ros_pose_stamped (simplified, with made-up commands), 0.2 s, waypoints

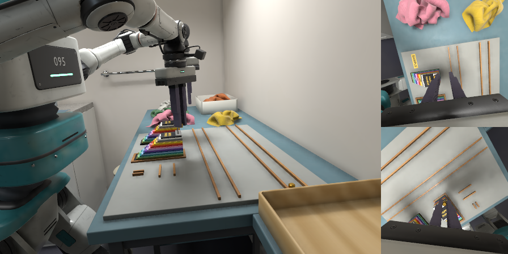R 424 110 127, 0 0 -100, -62 -78 0, 13. L 430 330 158, 0 0 -100, 99 11 0, 30. Base. Camera 479 -587 294, -3 97 -26, 100 2 -7
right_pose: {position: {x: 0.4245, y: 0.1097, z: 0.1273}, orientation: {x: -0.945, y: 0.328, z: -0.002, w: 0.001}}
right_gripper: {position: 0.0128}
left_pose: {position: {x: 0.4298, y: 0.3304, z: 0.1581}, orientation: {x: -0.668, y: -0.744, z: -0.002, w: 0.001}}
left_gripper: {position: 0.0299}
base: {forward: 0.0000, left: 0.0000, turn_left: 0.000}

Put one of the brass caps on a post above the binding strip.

right_pose: {position: {x: 0.4156, y: 0.1158, z: 0.1233}, orientation: {x: -0.945, y: 0.328, z: -0.002, w: 0.002}}
right_gripper: {position: 0.0000}
left_pose: {position: {x: 0.4297, y: 0.3304, z: 0.1581}, orientation: {x: -0.668, y: -0.744, z: -0.001, w: 0.000}}
